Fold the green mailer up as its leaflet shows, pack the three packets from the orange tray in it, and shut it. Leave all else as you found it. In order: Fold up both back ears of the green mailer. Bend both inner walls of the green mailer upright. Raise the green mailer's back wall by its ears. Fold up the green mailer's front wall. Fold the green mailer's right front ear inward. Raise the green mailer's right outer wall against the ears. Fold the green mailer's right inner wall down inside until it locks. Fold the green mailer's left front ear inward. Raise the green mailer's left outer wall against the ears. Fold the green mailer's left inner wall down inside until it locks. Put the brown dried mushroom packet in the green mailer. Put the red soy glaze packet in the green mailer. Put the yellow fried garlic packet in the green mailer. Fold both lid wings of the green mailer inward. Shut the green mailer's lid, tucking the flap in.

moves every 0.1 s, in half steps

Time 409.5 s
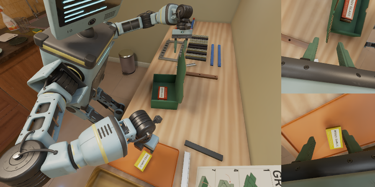C549 R498653304500600500585500447065e428589270 L556618436495591458401501513044e508595510

R478544431e459524490
R487562462e484518496
R496544484
R501516496498500500500
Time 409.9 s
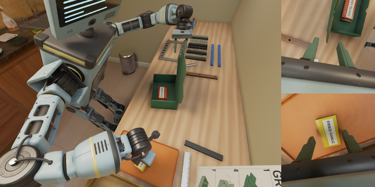C549 R495663293500600501583501444065e422593269 L556618436495591458401500513044e508595510

R502500500
hold
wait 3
R501500502
hold
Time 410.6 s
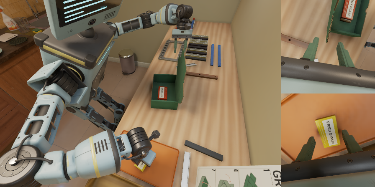C549 R495663293500600500583500444065e422593269 L556618436495591458401501513044e508595510

hold
hold
R500510498500498500497
R500520498500496500496
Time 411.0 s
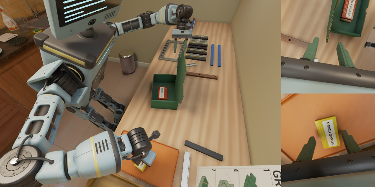C549 R495664293500600500583500445061e423593269 L556618436495591458401501513044e508595510

R500528500
R500528500500500500497
R500518500
hold
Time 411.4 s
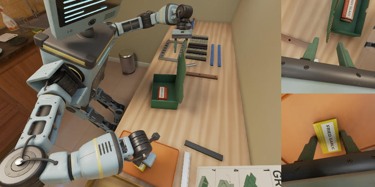C549 R495669293500600500584500445058e424594269 L556618435495591458401501513044e508595510

hold
R500500500500500500497
R500500500500500500496
hold
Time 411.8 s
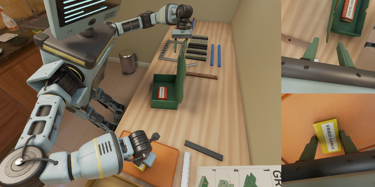C549 R495669293500600500584500445054e424594269 L556618436495591458401501513044e508595510

R500500500500500500497
hold
R500500500500500500497
hold
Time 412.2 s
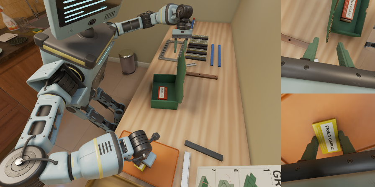C549 R495669293500600500584500445047e424594269 L556618436495591458401501513044e508595510

R500500500500500500497
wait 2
R500496500500500500496
R500474500500500500509
R500452500
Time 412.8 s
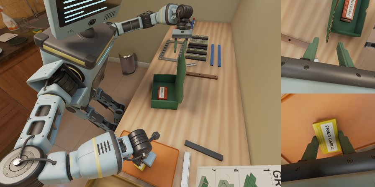C549 R495665293500600500583500445047e423594269 L556618435495591458401500513044e508595510

R500462500
R500486500
hold
hold
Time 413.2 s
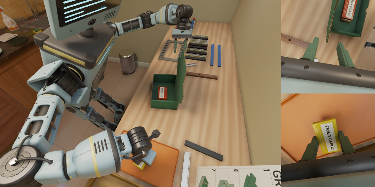C549 R495662293500600500583500445047e422593269 L556618435495591458401500513044e508595510

hold
hold
R505462514
R511428531500498500500
R520438561500492500500e536468511
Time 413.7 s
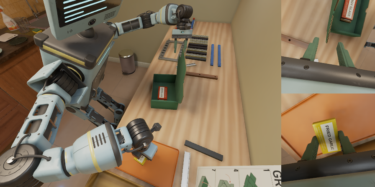C549 R496654296500600500584500445047e423591269 L556618435495591458401501513044e508595510

R526468587500486502500e560466517
R531486598500486502500e571470522
R535492601502486500500e574476526
R532492603502486500500e578476534
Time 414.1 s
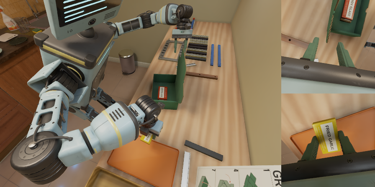C549 R504650319499600500589501455047e438584274 L556619435495591458401500513044e508595510

R532494603500486500500e577478538
R533492601500488498500e579480546
R533494601502488500500e578480552
R533490601502486500500e576482558
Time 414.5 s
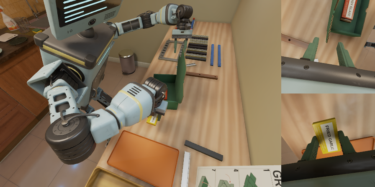C549 R511648341499600500593501464047e455580284 L556618435495591458401500513044e508595510

R533490601500486500500e575486564
R533494601500486498500e568486566
R533494601500488498500
R533490601500488500500
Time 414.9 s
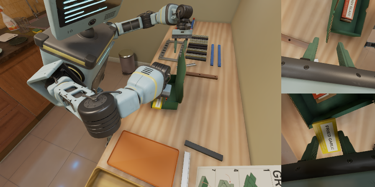C549 R517646363499600500596500473047e471577299 L556618436495591458401500513044e508595510

R533492601500486500500
R533492601502486499500e552496583
R533496599502488499500e547500586
R531510592500488500500e541512582
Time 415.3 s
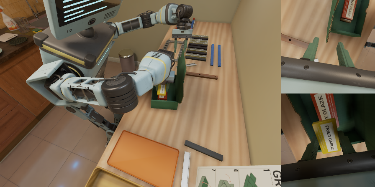C549 R524645382500600500598500482047e483576317 L556618435495591458401501513044e508594510

R524534578500490500500e536524573
R515554547500494498500e522528545
R506572516e513538515
R502562499e507532504
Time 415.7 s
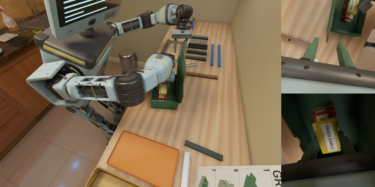C549 R527658393499600500599501487047e489583328 L556618436495591458401501513044e508595510

R500540498500500500513
R498520500
hold
hold
hold
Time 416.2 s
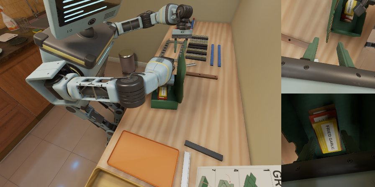C549 R527661393499600500599501487060e489586328 L556618436495591458401501513044e508595510

hold
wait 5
R493456496
R486412490502500500484
R481398475507500498500e474446456 Le500502500
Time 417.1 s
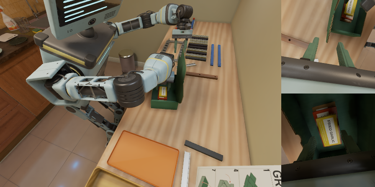C549 R526655392500600500599500487060e487581325 L556618436495591458401500513044e508595510

R478414457511500499500e462456435
R485430435521500497500e451480408 Le500496502
R494446416530500497500e440506391
R500452407532500496500e432518391
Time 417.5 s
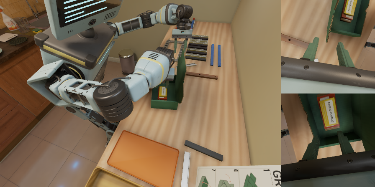C549 R523636379502599515599500487044e477576307 L556618436495591458401501513044e508594510

R500456409532500496500e427520402
R500454409532500496500
R500454409532500496500
R507458411534500496500
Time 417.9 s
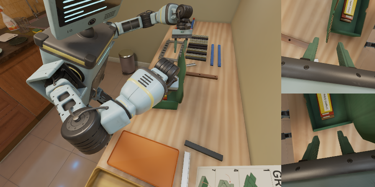C549 R523626359505592538599500487044e461582287 L556618436495591458401501513044e508594510

R520464420536500495500
R543482443536500495500e480528481
R566500467536500495500
R585516490536500495500
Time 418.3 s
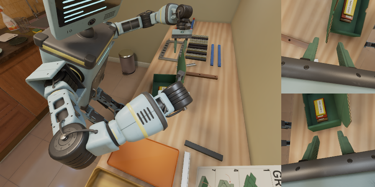C549 R531622347508578562599500488044e456589282 L556618435495591458401501513044e508594510

R590524502534500496500
R559518504519502497500
R522506503507502498500
hold
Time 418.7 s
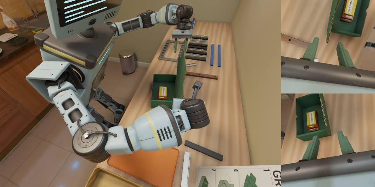C549 R544625347509567574599500487044e463596287 L557618435495591458401500513044e508594510

hold
hold
hold
hold
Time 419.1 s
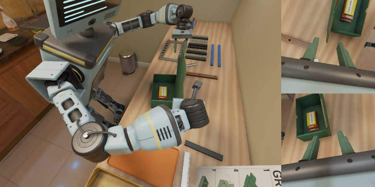C549 R544625347509567574599500487044e463596287 L556618436495591458401501513044e508594510

R500500500 L502498500
R502500500
hold
hold
hold
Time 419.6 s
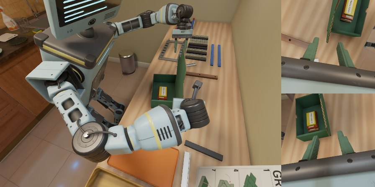C549 R544625347509567574599500487044e463596287 L557618436495591458401500513044e508594510

R500516518500502502500 L496522491500492502500
R501532537499506504500 L492544482500486502500
R503540546501506504500e507508506 L493556478501484502500
R502536542501506502500 L495548480501484502500
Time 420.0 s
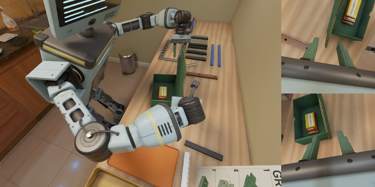C549 R544630354510567573599502484044e464597288 L556626433497591458400499505044e508597510

R500522525 L495530486500490502500
hold
R500500500 L500500500
R500500500500500500460 L500500500500500500460
